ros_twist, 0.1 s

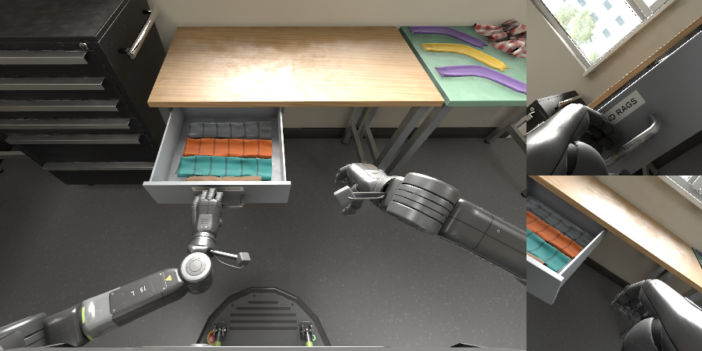R 370 -192 832, 5 11 -99, 100 0 5, 63, tips 15 8 124, 21 86 125, 4 86 125, -13 87 122, -28 88 109. L 413 131 691, 64 0 -77, -77 -1 -64, 33, tips 15 -23 124, 21 -71 125, 4 -70 125, -12 -72 121, -28 -74 109. Base. Head 0 52. Camera 105 -1 1322, 55 0 -84, 0 -100 0

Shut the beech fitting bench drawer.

right_twist: {linear: {x: 0.000, y: 0.000, z: 0.000}, angular: {x: 0.00, y: 0.00, z: 0.00}}
right_gripper: {position: 0.063}
right_thumb: {thumb_x: 0.000, thumb_y: 0.000, thumb_z: 0.000}
right_index: {index_x: 0.000, index_y: 0.000, index_z: 0.000}
right_middle: {middle_x: 0.000, middle_y: 0.000, middle_z: 0.000}
right_ring: {ring_x: 0.000, ring_y: 0.000, ring_z: 0.000}
right_little: {little_x: 0.000, little_y: 0.000, little_z: 0.000}
left_twist: {linear: {x: 0.000, y: 0.000, z: 0.000}, angular: {x: 0.00, y: 0.00, z: 0.00}}
left_gripper: {position: 0.024}
left_thumb: {thumb_x: 0.000, thumb_y: 0.000, thumb_z: 0.000}
left_index: {index_x: 0.000, index_y: 0.000, index_z: 0.000}
left_middle: {middle_x: 0.000, middle_y: 0.000, middle_z: 0.000}
left_ring: {ring_x: 0.000, ring_y: 0.000, ring_z: 0.000}
left_little: {little_x: 0.000, little_y: 0.000, little_z: 0.000}
cmd_vel: {linear: {x: 0.000, y: 0.000}, angular: {z: 0.00}}
head: {pan: 0.00, tilt: 0.00}
